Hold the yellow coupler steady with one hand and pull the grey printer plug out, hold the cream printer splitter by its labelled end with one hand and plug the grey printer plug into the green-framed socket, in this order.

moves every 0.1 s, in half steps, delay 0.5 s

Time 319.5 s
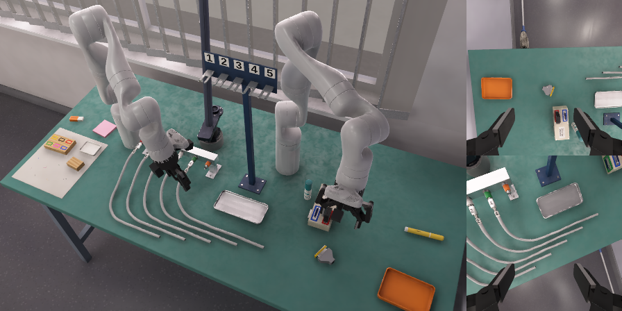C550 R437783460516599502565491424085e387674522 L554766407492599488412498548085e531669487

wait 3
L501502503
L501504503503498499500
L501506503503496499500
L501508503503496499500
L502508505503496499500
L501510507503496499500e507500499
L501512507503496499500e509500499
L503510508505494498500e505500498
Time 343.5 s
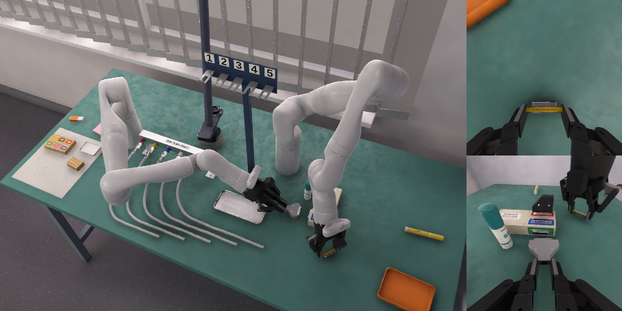C550 R521833464580553471466500406019e385785459 L555838421510596475408499460053e584695466

hold
hold
hold
L500490500
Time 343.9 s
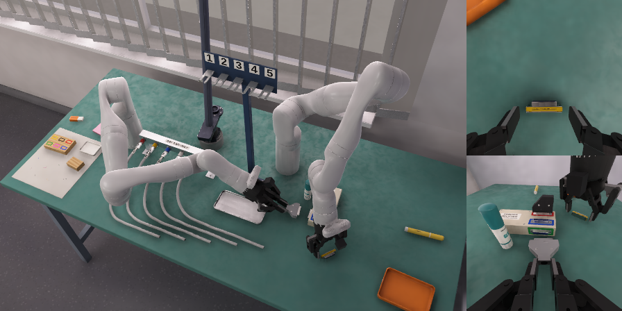C550 R521833464580553471466500406019e385785459 L555838421510596475408499460085e584696466

L504478502498502499500
L520464509494506500500
L537456516488512502500
L555454519484516502500
R500500500 L568458524481520503500
L571464528481520505500
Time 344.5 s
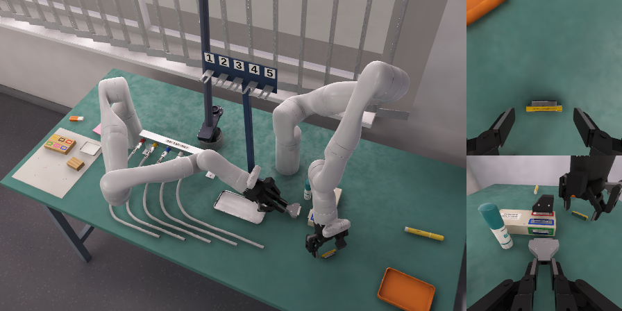C550 R521833464580553471466500406019e385785459 L555836421510596474408499460085e583693468

L568466529481520505500
L562470524481518503500
L547478518486514503500
L530486511490508502500
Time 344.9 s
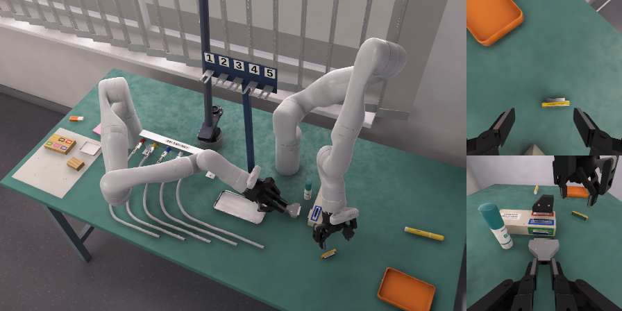C550 R521833464580553471466500406019e385785459 L564827425507593465405495470085e586685490

hold
L502500501
hold
L500500500
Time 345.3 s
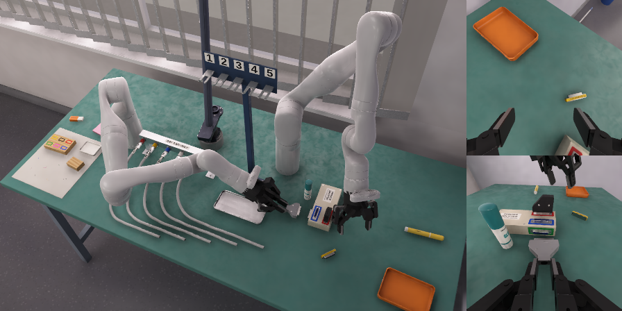C550 R521833464580553471466500406019e385785459 L578820431498588452402490485085e588683511

hold
L500500500500502500500
L500502500500504500500
L497504501500506500500
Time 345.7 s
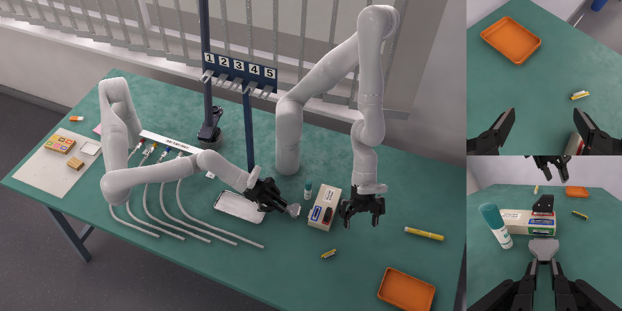C550 R521833464580553471466500406019e385785459 L581818432497586449401489487085e589683514

L497506503502508501500
L497508503502510501500
L497508503501512498500
L495510507500514500500
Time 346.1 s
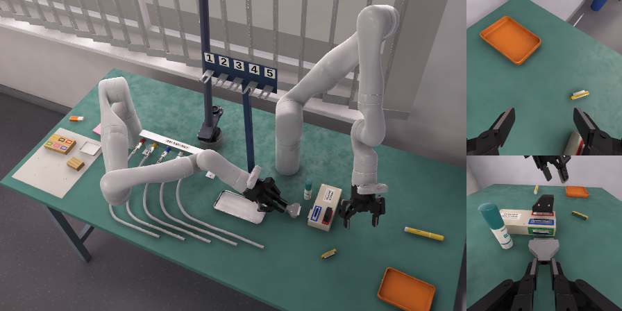C550 R521833464580553471466500406019e385785459 L581819432496586449401489489085e588683513

L495508507500516500500e494498482
L494508508500518500500e489496476
L494508508500520500500e490496476
L496508509498522499500e493498475
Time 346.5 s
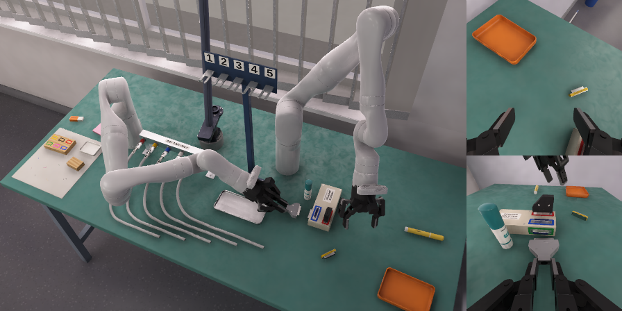C550 R521833464580553471466500406019e385785459 L580820432492586450401489496085e588683511

L495506511498524499500e491498475
L495504511498524499500e489498474
L497502512496524498500e489498474
L499500513496524498500e489498474
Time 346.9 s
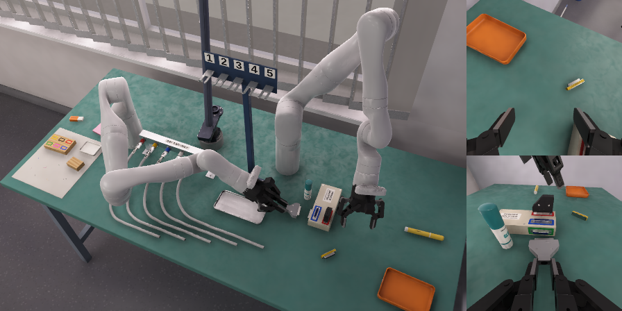C550 R521833464580553471466500406019e385785459 L579822434485586452401489510085e587682507

L498498514496522498500e489498474
L498496514496522500500e489498474
L501494513494522500500e490500476
L501492513494522498500e490500476
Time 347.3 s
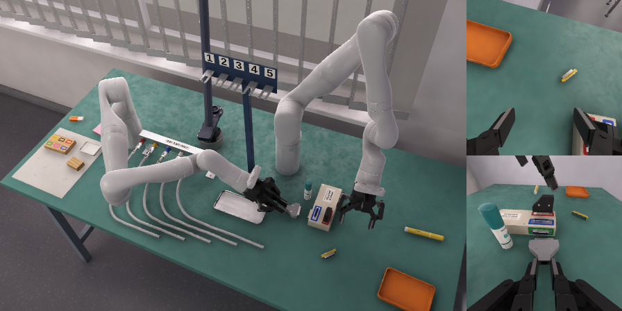C550 R521833464580553471466500406019e385785459 L578823437477585453405491529085e585682501

L499490513494522498500e488498477
L501488513494520498500e490500478
L501490513494518500500e491500481
L500488511494516500500e493500482
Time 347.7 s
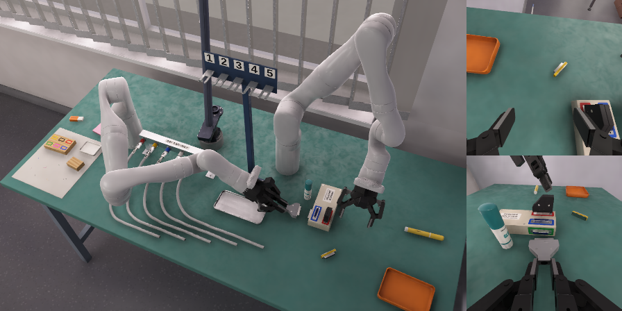C550 R521833464580553471466500406019e385785459 L578822440470584454411493545085e582681496

L500488511494516500500e492500483
L501488509494514498500e493500486
L501490507494512498500e494500489
L500492506496510498500e496500490
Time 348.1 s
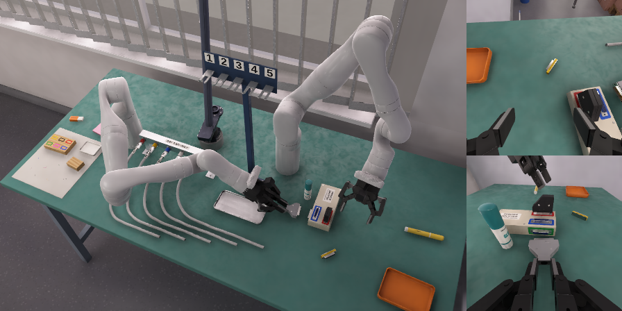C550 R521833464580553471466500406019e385785459 L578819443465582455419498559085e580681492

L500494506497506501500e497500492
L500494504497504501500e498500495
Le500500496
L500498500500502500500
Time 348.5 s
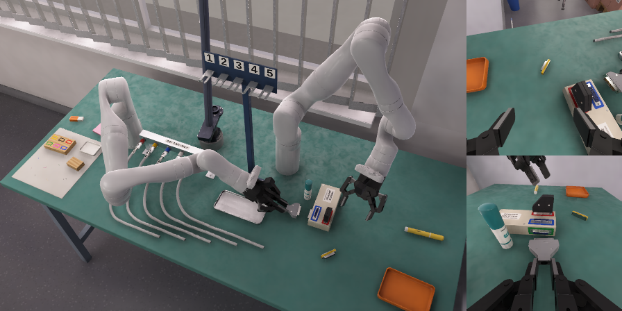C550 R521833464580553471466500406019e385785459 L578816445461580455426502567085e578681489

hold
hold
L495504511497496501500
L489510526494492504500
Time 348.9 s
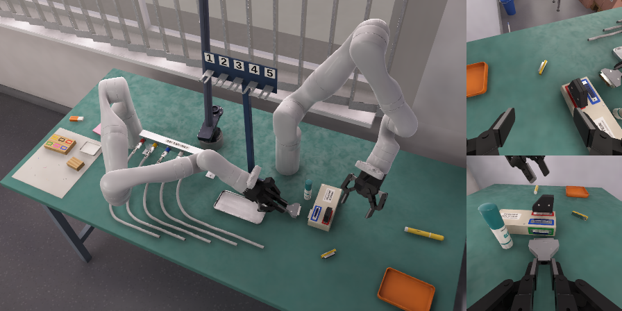C550 R521833464580553471466500406019e385785459 L578815446460580455429503570085e577681488

L484518548490486509500
L478522562486482512500
L475522570486480513500
L474522572486478513500
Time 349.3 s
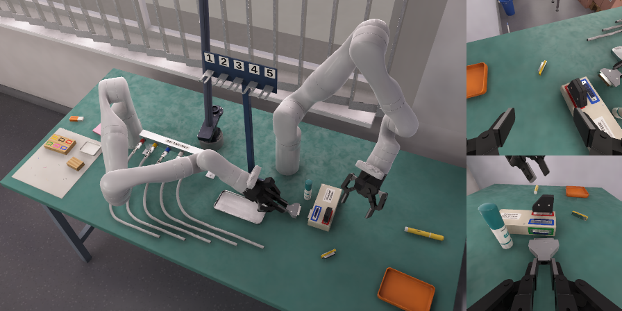C550 R521833464580553471466500406019e385785459 L578815447460579454428504570085e577681488

L474522572486478512500
L473524573486478513500
L475524570486480513500
L480518552489484511500
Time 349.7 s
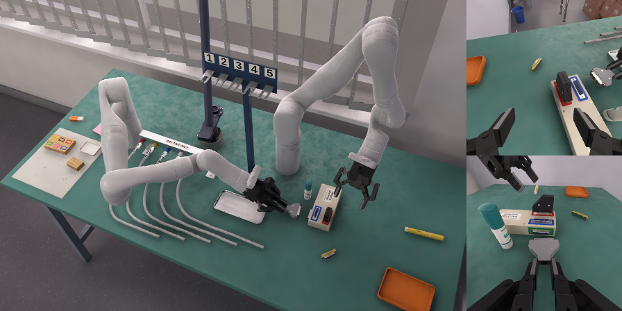C550 R521833464580553471466500406019e385785459 L573820460460571442420503560085e590686498

L489512532495490507500
L494504515
hold
hold
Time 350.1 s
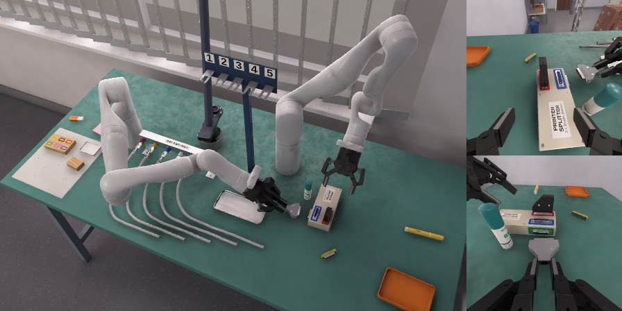C550 R521833464580553471466500406019e385785459 L568825476465560428411502545085e609700520

hold
L498506495
L495512491
L489518485
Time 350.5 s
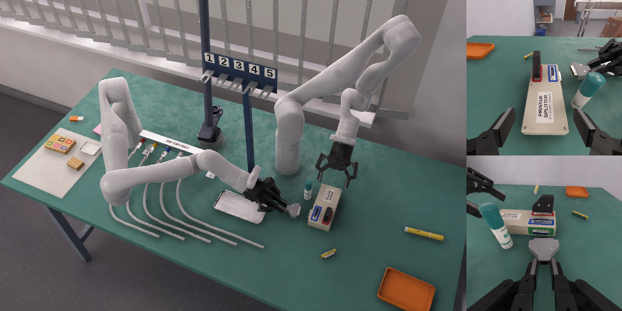C550 R521833464580553471466500406019e385785459 L566826480467557425408500540085e612705527

L489524480
L488526477
L491524481500500500500
L494520484
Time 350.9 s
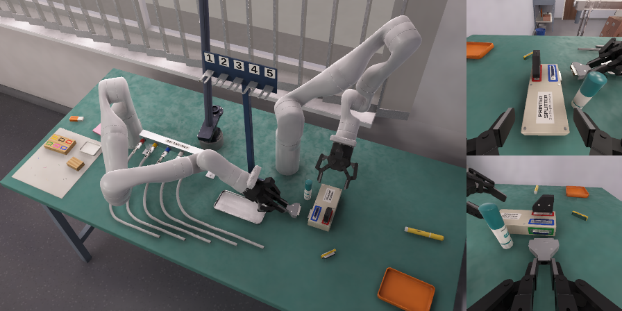C550 R521833464580553471466500406019e385785459 L565828479467558425409500541085e613707527

L496516490500500500500
L496510494
L497506497
hold
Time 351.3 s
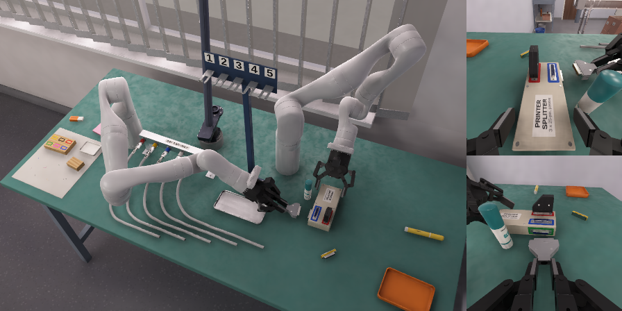C550 R521833464580553471466500406019e385785459 L563833474466557425409500541085e619715526

hold
hold
L502500501500500500460
L500500500500500500460
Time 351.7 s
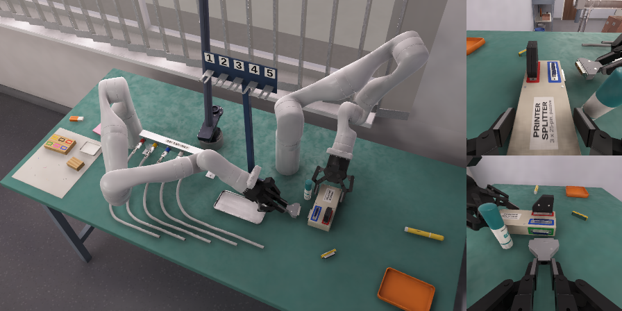C550 R521833464580553471466500406019e385785459 L562836473466557425409500541085e621719525

L500500500500500500460
L500500500500500500460
L500500500500500500490
L500500500500500500490
L500500500500500500490
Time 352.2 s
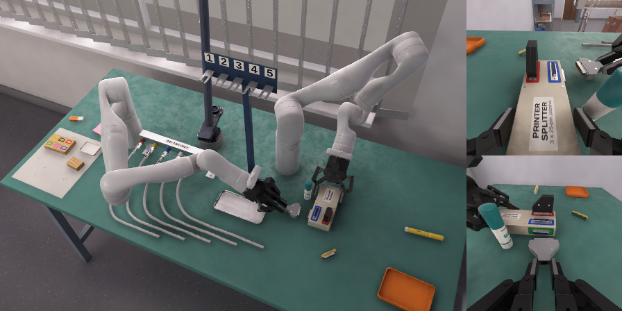C550 R521833464580553471466500406019e385785459 L562836473466557425409500541077e621719525

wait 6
R504500500 L503498497
R510502498 L506494496500498500500
R519504495500502500500 L514492493500494500500
R527506492e526506505 L519492491499492502500
R532508492e530506506 L521498492499492502500
R532510492e530504506 L518502493498494499500
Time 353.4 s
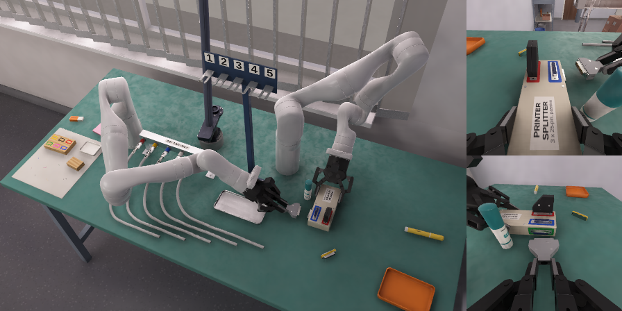C550 R522833464580553470465500406019e385785459 L562836472466557425409500541075e621718525

R528510490500502500500e526504506 L513504495498496499500
R523508492e522506505 L507504499
R516504494e514504504 L503504499498498499500
R512502498e508502501 L502506501500498500500
